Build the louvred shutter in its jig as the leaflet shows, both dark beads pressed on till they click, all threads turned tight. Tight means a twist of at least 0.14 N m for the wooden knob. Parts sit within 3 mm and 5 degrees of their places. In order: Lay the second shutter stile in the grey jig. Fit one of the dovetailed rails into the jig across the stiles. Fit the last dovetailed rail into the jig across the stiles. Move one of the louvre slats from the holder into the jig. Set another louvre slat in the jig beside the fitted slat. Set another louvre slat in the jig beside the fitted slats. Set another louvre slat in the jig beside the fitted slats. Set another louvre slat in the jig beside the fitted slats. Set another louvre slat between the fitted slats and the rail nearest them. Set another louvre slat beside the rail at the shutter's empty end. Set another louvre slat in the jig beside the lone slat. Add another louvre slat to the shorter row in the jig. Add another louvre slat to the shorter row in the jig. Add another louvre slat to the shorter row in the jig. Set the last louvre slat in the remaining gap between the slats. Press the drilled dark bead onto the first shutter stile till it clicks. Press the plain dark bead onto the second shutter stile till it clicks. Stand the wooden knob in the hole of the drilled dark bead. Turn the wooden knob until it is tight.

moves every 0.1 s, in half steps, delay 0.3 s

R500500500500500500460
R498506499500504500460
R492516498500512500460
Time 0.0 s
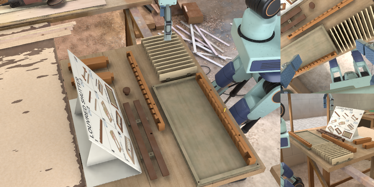C547 R513691509500600500495500600138e594595532

R486530497500522500460
R482542495500530500460
R481548494500536500460
R481548494500536500460
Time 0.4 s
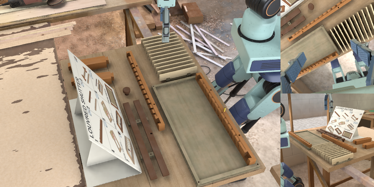C547 R512694508500600500501500600112e593595531

R481548494500536500466
R480550491499536502500
R480550491499538502500
R479548493500536500500
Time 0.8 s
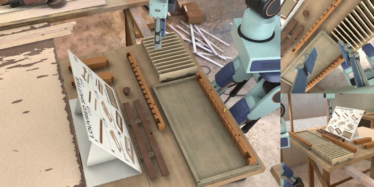C547 R508704507500600500527500596054e586597528

R478546495500536500500
R481548494499536502500
R482548492499536502500
R479548493502536501500
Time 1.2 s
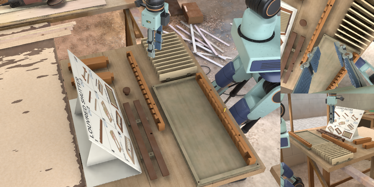C547 R503715505500600500553500585042e578601523

R479548493500536500500
R479548493499536502500
R481548494499536502500
R481548494499536502500
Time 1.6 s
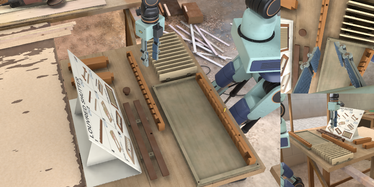C547 R499726504500600500574500567042e571605518

R479552493499534502500
R481562494500534500500
R486564497500526500500
R492558498501514503500
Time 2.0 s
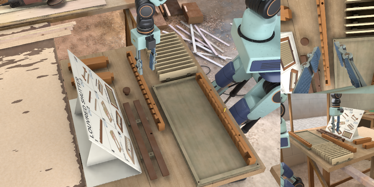C547 R494736503500600500590500544042e563610513

R498538499
R501516498500500500500
R500502500
hold
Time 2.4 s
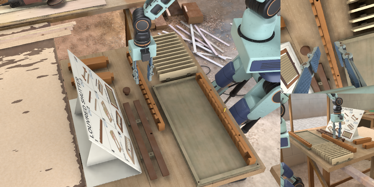C547 R492749502499600500596500529042e556618509

hold
R500508500
R500522500
R500530500
R502532501
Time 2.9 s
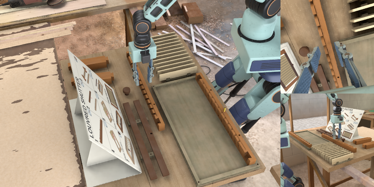C547 R492750502500600500596500530042e555619508

R502524501
hold
hold
R500500500499500502468
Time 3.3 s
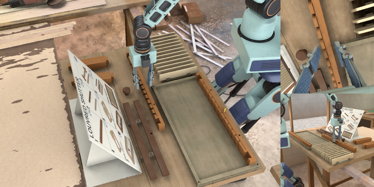C547 R492757502500600500596500530042e552622507

hold
hold
hold
hold
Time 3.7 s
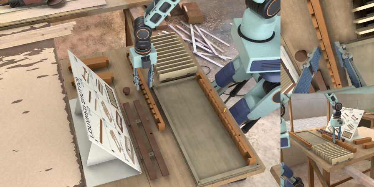C547 R492758502499600500596501530038e551622507

hold
hold
hold
R501486498
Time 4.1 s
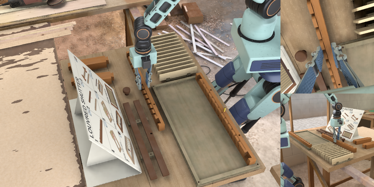C547 R492758502499600500596501530023e551622508

R501470498
R500452500
R502442501501498498500
R506426494500490500500
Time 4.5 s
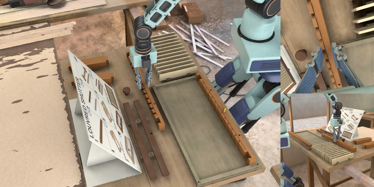C547 R492756501499600500595501530023e552622508

R512424491500480500500
R518448487500470500500
R523480483501464498500
R524496481501462498500
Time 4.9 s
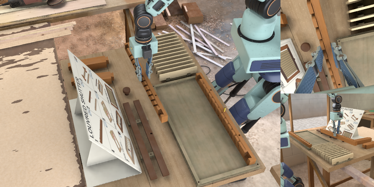C547 R493742501499600499594502535023e558615510

R524498481500462500500
R525496484500462500500
R526496482500462500500
R526496482500462500500
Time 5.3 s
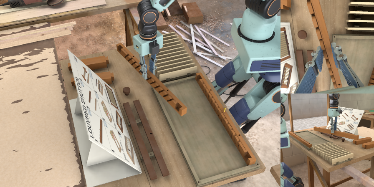C547 R498737497499600500581501558023e564611512

R526498482500462500500
R523496483501462498500
R523498483501462498500
R524498481498462499500
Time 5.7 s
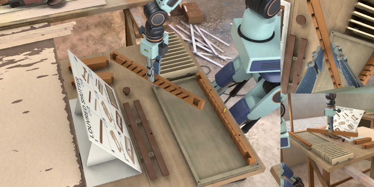C547 R503737493499600500561501579023e567609513

R524496481498462499500
R525496484500464500500
R525496484500462500500
R524496481500462500500
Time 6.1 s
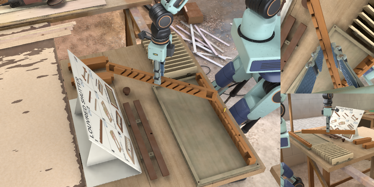C547 R508737490499600500538500593023e569607514

R524496481501462498500
R524498481501462498500
R521498482500462500500
R521498482500462500500
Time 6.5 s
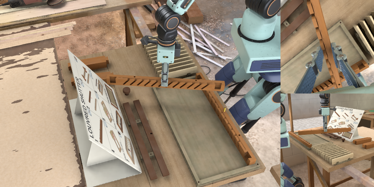C547 R514736486499600500506500600023e571606515

R520498479500462500500
R516498479500464500500
R514500478500462500500
R513500475498462499500
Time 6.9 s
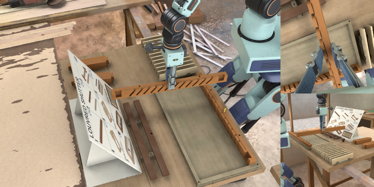C547 R518736481499600500477500597023e572605515

R511500476500462500500
R509500475500462500500
R508502473500462500500
R506502473500462500500
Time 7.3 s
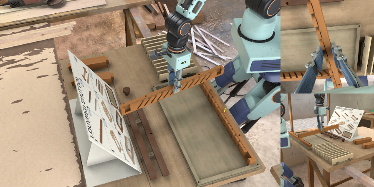C547 R521736476499600500450500587023e572605515

R506504472500462500500
R504504472500462500500
R503502470500462500500
R502502471500462500500
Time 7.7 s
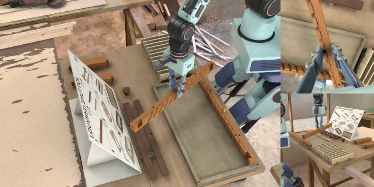C547 R523736470499600500427499568023e571606514

R503504470500462500500
R502504471500462500500
R500504470500462500500
R502502471498464499500
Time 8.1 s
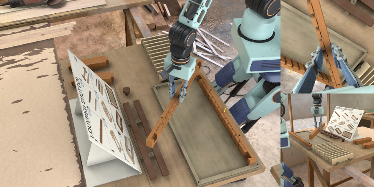C547 R523737465499600500412499547023e569608512

R502504471498464499500
R503504470500462500500
R500504470499462502500
R503504470499462502500
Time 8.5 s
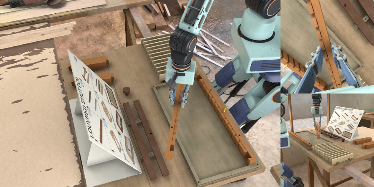C547 R524738458500600500401500516023e565610510

R502508471500464500500
R503526474500468500500
R502546480500474500500
R502554488500484500500
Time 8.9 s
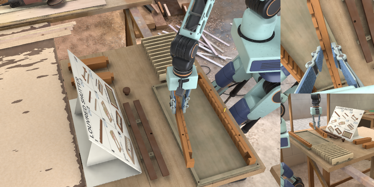C547 R524740451499600500401499487023e563613508

R501550494
R500530500
hold
hold
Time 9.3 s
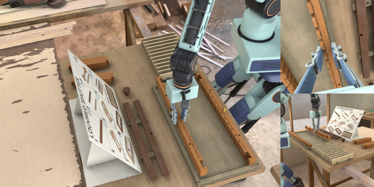C547 R525749447499600500404499471023e557619504

R500498500500498500500
hold
hold
R502504501
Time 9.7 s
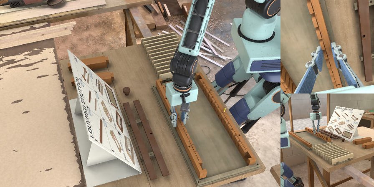C547 R525752447499600500404499471023e556621502

R502510501
R500516500498500499500
R500516500
R500512500
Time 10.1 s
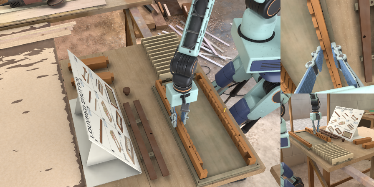C547 R525753447499600500404499470023e556621502

R500506500
R498502499
hold
R500502500500500500500
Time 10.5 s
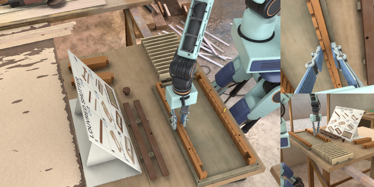C547 R525756447499600500404499471023e555623501

hold
R500502500500500500515
hold
hold
hold
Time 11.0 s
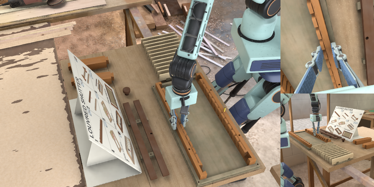C547 R525756447500600500404500471023e554623501

R500496500
R500476500
R498454504500502500524
R483438518500510500500
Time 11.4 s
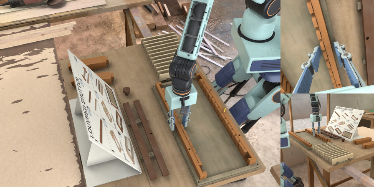C547 R525756447500600500404500471038e554623501

R465436535499518502500
R446460553497526501500
R434486566497534501500
R427500571497538501500
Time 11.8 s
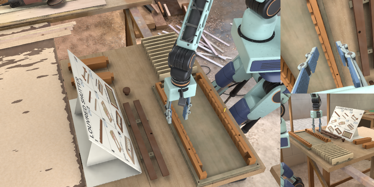C547 R522746450499600499403499475057e557618505

R427500571496538503500
R426500573496538503500
R426500573496536503500
R429500571496536503500
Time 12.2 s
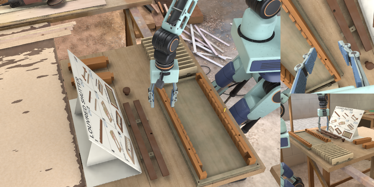C547 R508742464498600497400498500062e556615514

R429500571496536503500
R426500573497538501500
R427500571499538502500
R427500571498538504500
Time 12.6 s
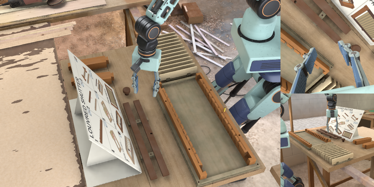C547 R492742480495600495404497528062e552616521

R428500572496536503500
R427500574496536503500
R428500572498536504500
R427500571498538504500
